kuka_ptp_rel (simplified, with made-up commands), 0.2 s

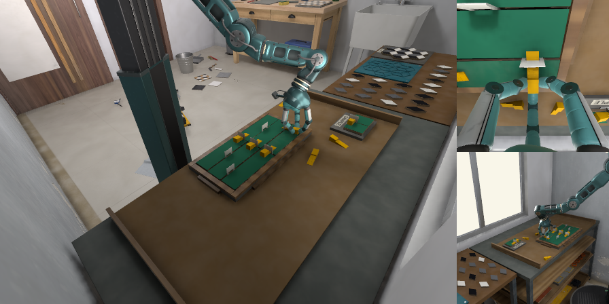R joints 3 36 46 -26 -107 -35, 531 -83 57, 13 -7 -99, 85 53 7, 17, tips 0 -17 152, 16 9 153, -13 8 152. Torso joints 785. Base. Camera 521 -842 563, -26 72 -64, 96 28 -7

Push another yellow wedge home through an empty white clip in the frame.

PTP_REL {A1 -0.14, A2 -1.22, A3 1.99, A4 -0.05, A5 -0.74, A6 -0.22}
GRIP(1.9)
